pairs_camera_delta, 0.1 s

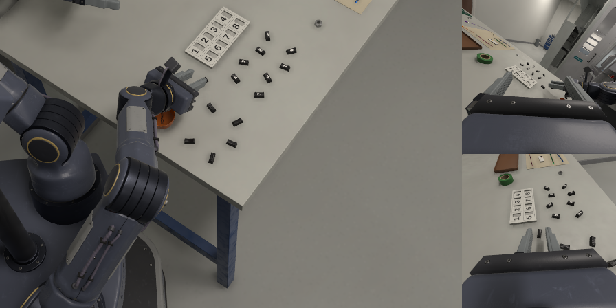R -82 -169 1737, 52 -34 79, 78 56 -27, 27. L -244 -361 1709, 98 22 1, -14 64 -76, 110. Camera 1535, 2 -44 -90

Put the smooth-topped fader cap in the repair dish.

R: position x=+3 y=-1 z=+9 rotation rx=-0.1 ry=+0.2 rz=+0.5 | L: position x=+0 y=+0 z=+0 rotation rx=+0.1 ry=+0.0 rz=+0.0
